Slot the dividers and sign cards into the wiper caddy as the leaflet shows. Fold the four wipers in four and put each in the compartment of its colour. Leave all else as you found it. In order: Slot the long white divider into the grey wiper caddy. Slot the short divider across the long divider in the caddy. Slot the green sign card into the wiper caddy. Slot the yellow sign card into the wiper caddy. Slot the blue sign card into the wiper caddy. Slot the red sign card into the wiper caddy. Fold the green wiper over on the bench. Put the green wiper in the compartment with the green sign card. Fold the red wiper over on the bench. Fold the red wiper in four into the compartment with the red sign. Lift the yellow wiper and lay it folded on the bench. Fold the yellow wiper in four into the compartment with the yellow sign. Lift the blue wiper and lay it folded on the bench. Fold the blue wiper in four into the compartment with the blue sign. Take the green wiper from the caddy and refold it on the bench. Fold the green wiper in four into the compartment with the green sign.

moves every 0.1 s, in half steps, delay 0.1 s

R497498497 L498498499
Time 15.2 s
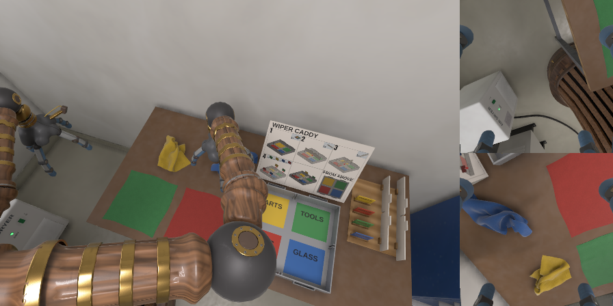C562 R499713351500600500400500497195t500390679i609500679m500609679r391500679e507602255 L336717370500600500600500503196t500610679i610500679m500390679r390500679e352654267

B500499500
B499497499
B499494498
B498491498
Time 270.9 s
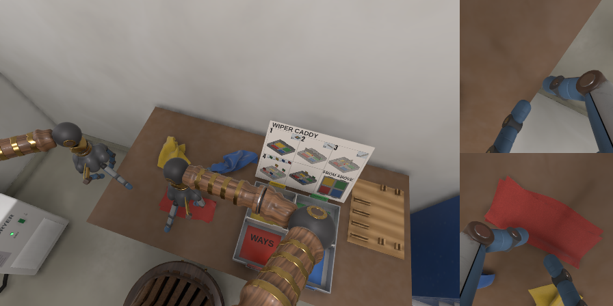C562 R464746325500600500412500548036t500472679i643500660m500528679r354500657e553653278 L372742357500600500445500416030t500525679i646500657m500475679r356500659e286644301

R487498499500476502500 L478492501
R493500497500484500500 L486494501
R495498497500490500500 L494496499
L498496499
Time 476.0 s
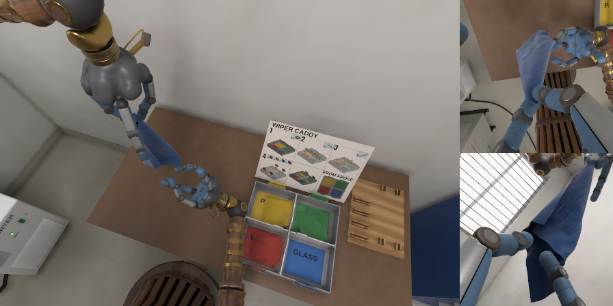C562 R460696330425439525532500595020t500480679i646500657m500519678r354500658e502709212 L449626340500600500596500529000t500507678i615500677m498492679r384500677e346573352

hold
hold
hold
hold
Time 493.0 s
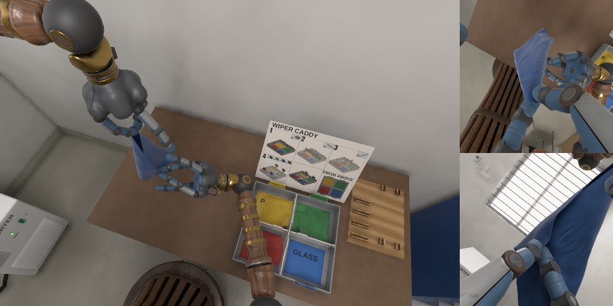C562 R452690328406465499497506600000t500497680i616500677m499511683r385500677e530700225 L444636337500600500548500588000t500507678i615500677m498492679r384500677e341569349

R510508491497502488500 L494510493500470500500e493496497
R510508491497502488500 L494510493500470500500
R510506491498500490500e524490496 L494510493500470500500
R510506491497502488500e526488496 L492512494500470500500
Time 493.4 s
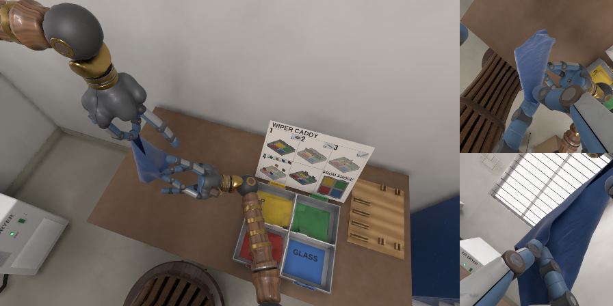C562 R455692327404473501499508600000t500497680i616500677m499511683r385500677e534699222 L443639336500600500526500596000t500507678i615500677m499492679r384500677e340568348

R513506493495502489500 L492512494500470500500
R512506491495502489500 L494512493500468498500
R512506491497502486500 L494512493502468500500
R512504491497502486500 L492512494502468500500e499492496
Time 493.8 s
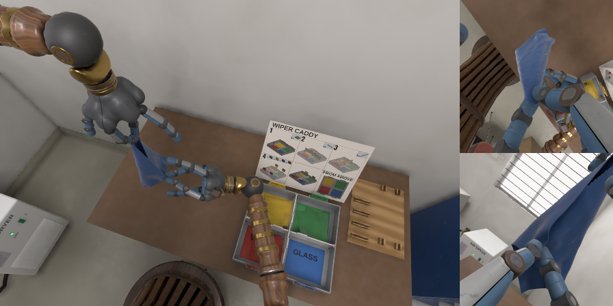C562 R457694325402482503501511599000t500497680i616500677m499511683r385500677e539696219 L442642336500600500502500600000t500507678i615500677m499492679r384500677e338567348

R512504491497502486500 L494512493500468500500e497492497
R512504491497504486500 L494512493500468500500e498496499
R512506491497504486500 L492512494500468500500e496498499
R510504491495502487500 L492514494500468500500e496498499
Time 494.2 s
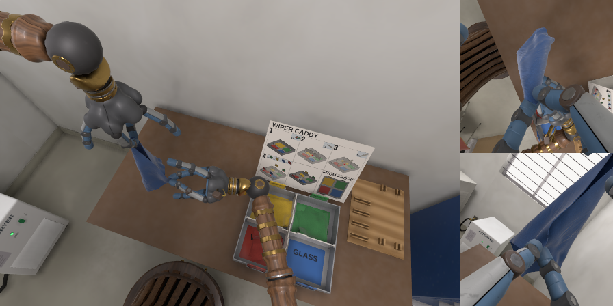C562 R460696324401492506505513599000t500497680i616500677m499511683r385500677e544694216 L441645335500600500477500597000t500507678i615500677m499492679r384500677e337565347

R510502491495502487500 L492514494500468500500e496498499
R512502491496502484500 L492512494500466500500e496498499
R512502491496504484500 L492512492500466500500e498498499
R510502491496504484500 L492512492500468500500e498498499
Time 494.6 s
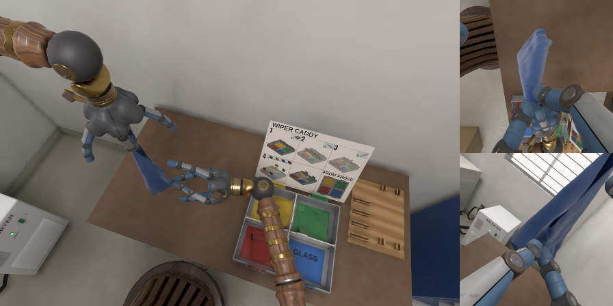C562 R463697323400504508509516598000t500497680i616500677m499511683r385500677e550690213 L439648334500600500452500588000t500507678i615500677m499492679r384500677e336564346

R510502489496502484500 L492514494500468500500e498498499
R510500489496502484500 L492514494500466500500
R512500491494504485500 L492514494500466500500
R510500491494504485500 L492512494501468498500
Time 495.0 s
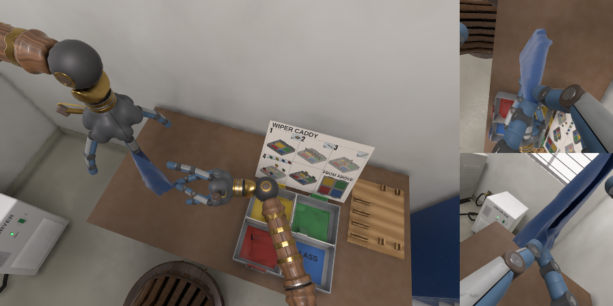C562 R465698321402516510513518598000t500497680i616500677m499511683r385500677e556686211 L438652333500600500431500572000t500507678i615500677m499492679r384500677e336563346

R510500489496504484500 L492514492502468500500
R508500490496504484500 L490514492500468500500e501492498
R508500492496502484500 L492514494500468498500
R508498492496502484500e534468506 L490514492498468500500
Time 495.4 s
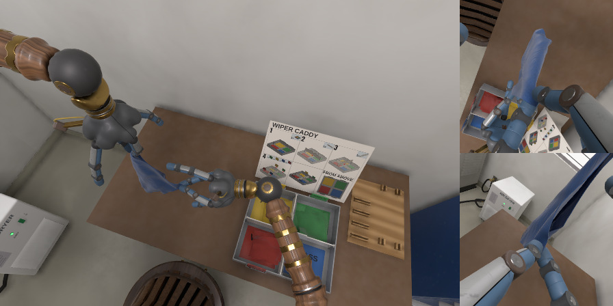C562 R468699320405528513518519596000t500499680i616500677m498512683r385500677e562681210 L437655332500600501415500553000t500504677i615500677m501490680r384500677e335562345

R508498490494504483500 L488516494500468500500m497544463
R508498490494504483500 L490512494500468500500
R506496490496504482500 L490512492500468500500
R506496490496504484500 L492512492500470500500e497518505
